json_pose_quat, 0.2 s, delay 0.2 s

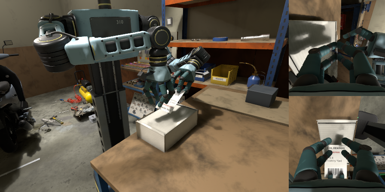R 442 20 1015, 0 -1 -100, -97 -24 0, 23, tips 19 -20 131, 19 19 131, -19 20 131, -19 -20 131. L 420 124 1024, 20 -84 -50, 12 -49 86, 0, tips 19 6 130, 19 -5 130, -19 -5 130, -19 6 130. Base. Camera 867 -290 1257, -79 47 -39, 53 85 -6
{"right": {"position": [0.442, 0.020, 1.015], "rotation": [0.002, 0.786, -0.618, 0.002], "gripper": 0.023, "thumb": [0.019, -0.020, 0.131], "index": [0.019, 0.019, 0.131], "middle": [-0.019, 0.020, 0.131], "ring": [-0.019, -0.020, 0.131]}, "left": {"position": [0.420, 0.124, 1.024], "rotation": [0.494, 0.861, 0.101, 0.058], "gripper": 0.000, "thumb": [0.019, 0.006, 0.130], "index": [0.019, -0.005, 0.130], "middle": [-0.019, -0.005, 0.130], "ring": [-0.019, 0.006, 0.130]}, "base": [0.000, 0.000, 0.000]}

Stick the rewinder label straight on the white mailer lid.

{"right": {"position": [0.442, 0.021, 1.016], "index": [0.019, 0.020, 0.131]}, "left": {"position": [0.419, 0.116, 1.004], "rotation": [0.496, 0.861, 0.100, 0.058], "thumb": [0.019, -0.008, 0.123], "index": [0.019, 0.013, 0.119], "middle": [-0.019, 0.012, 0.120], "ring": [-0.019, -0.016, 0.117]}}
